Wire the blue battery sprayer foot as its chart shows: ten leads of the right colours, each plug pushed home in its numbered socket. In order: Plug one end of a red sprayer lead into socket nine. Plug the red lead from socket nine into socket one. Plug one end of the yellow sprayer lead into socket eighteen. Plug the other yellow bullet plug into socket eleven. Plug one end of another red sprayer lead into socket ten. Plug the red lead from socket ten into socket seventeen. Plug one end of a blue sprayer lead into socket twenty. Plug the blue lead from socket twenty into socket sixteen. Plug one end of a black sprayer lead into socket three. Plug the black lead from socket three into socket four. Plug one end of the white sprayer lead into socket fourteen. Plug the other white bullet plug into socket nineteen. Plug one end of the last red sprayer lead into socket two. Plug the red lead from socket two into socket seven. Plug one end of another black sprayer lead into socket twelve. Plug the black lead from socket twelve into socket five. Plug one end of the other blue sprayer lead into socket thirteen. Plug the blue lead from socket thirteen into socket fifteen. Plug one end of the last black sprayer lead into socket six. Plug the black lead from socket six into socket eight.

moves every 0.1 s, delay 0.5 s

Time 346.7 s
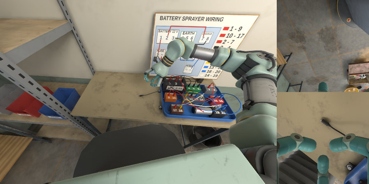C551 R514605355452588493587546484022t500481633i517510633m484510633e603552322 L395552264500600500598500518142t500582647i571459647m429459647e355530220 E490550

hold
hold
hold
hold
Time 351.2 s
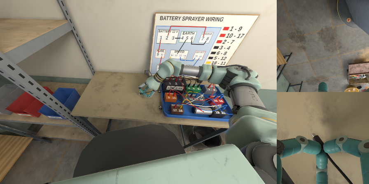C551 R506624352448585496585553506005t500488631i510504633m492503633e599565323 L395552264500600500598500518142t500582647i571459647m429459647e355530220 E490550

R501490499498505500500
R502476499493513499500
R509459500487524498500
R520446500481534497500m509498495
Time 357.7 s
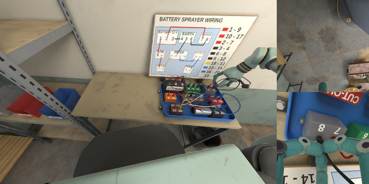C551 R628614362473596510407471524001t500491631i509502633m492502633e633554286 L395553265500600500598500518142t500582647i571459647m429459647e355531221 E490550

R501499499500500500500
hold
hold
hold
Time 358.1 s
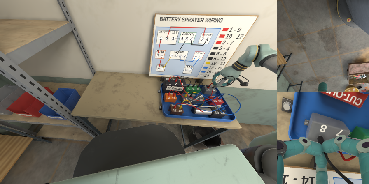C551 R628615362484599506404484525001t500491631i509502633m492502633e632553288 L395553265500600500598500518142t500582647i571459647m429459647e355531221 E490550

hold
hold
R502502499499500498500
R502504499498500495500
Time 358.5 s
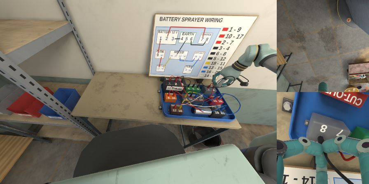C551 R628614362485599506404484525001t500491631i509502633m492502634e632553288 L395553265500600500598500518142t500582647i571459647m429459647e355531221 E490550

R502505499496500489500
R501505499495500485500
R501505499495500486500
hold
hold
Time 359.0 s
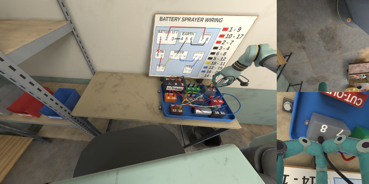C551 R628614362485599506404484525001t500491631i509502633m492502634e632553288 L395553265500600500598500518142t500582647i571459647m429459647e355531221 E490550

hold
hold
hold
R501505499t500505497i487496492m513495491
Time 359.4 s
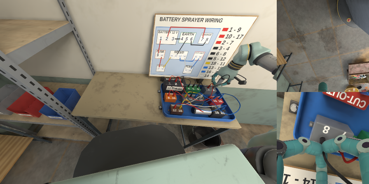C551 R628615362498600501403498525002t500491631i509502633m492502633e631553291 L395553265500600500598500518142t500582647i571459647m429459647e355531221 E490550

Rt500509494i482493487m518492486
R501507499t500511493i480492484m520491483
R502508499t500511492i480491483
R502509499
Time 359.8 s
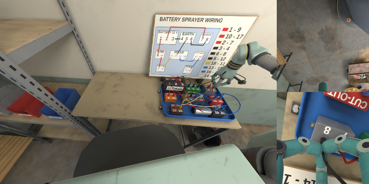C551 R628615362500600501403500525002t500491631i509502633m492502633e631552291 L395553265500600500598500518142t500582647i571459647m429459647e355531221 E490550

R503510499
R503510499
R503509499
hold
